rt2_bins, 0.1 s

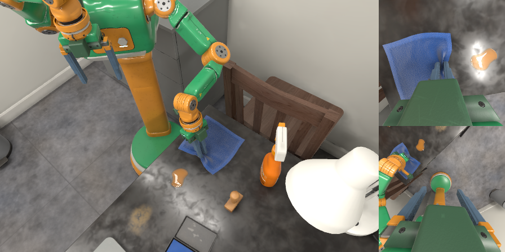R 329 9 1109, 0 0 -100, 0 -100 0, 80. L 403 247 777, 20 14 -97, 62 -79 1, 9. Camera 825 238 1576, -56 -3 -83, 8 99 -8

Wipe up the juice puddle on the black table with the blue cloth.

0 128 128 128 128 128 128 0 128 128 128 128 128 128 241
